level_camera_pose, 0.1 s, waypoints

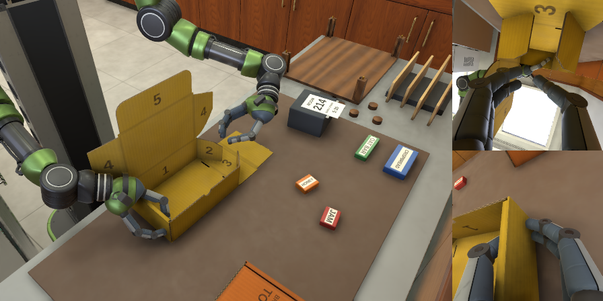R -145 684 471, 70 64 -32, -62 33 -71, 6, tips 0 -15 143, 12 5 143, -12 12 145. L 5 616 715, -75 32 -58, 64 13 -75, 17, tips 0 18 145, 12 -16 147, -12 -16 147. Base. Camera 733, 0 68 73, 100 0 0
R464671368570564468438533429006t500500500i500500500m500500500 L501654429425532442564513425017t500500500i500500500m500500500 B500500500

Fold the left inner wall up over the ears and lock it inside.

R464671368571564469439533428000t500512495i500491496m500494497 L503655431433540438570507429027t500506500i500493500m500493500
